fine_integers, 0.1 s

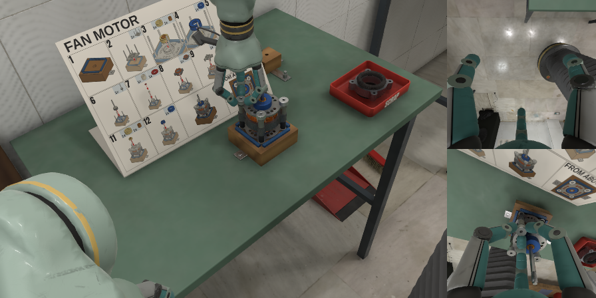R 617 -263 127, 0 0 -100, -66 -76 0, 17, tips 0 -17 146, 14 8 146, -14 8 146. L 539 290 231, 0 0 -100, 0 -100 0, 142, tips 0 82 147, 71 -41 147, -71 -41 147. Base. Camera 377 362 676, 29 -63 -72, -93 -35 -7
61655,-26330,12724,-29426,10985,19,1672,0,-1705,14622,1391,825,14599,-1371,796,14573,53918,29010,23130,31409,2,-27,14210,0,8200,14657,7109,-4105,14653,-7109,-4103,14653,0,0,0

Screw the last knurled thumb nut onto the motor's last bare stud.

61665,-26338,12669,-26724,16356,-7,21,0,-1205,14322,691,425,14199,-671,396,14173,53931,29013,23120,31410,1,-9,14210,0,8202,14656,7109,-4106,14652,-7110,-4104,14653,7,16,4
